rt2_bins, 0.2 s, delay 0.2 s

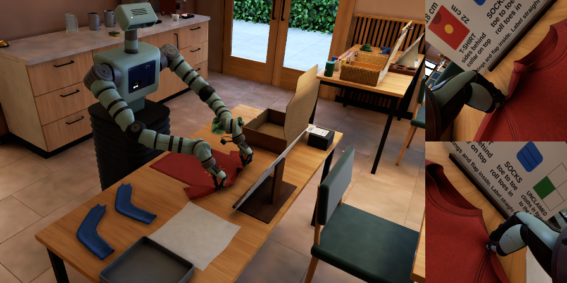R 657 -120 21, 1 0 -100, 100 0 1, 0, tips 13 26 104, 17 37 104, 4 37 104. L 655 119 20, 0 0 -100, -100 -1 0, 0, tips 11 -31 104, 18 -38 104, 3 -38 105. Base. Camera 1304 -1161 968, -48 72 -50, 83 56 2

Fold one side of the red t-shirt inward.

0 129 128 142 128 128 128 255 128 128 128 128 128 128 128 128 128 129 129 143 128 128 128 255 128 128 128 128 128 128 128 128 128 128 128 128
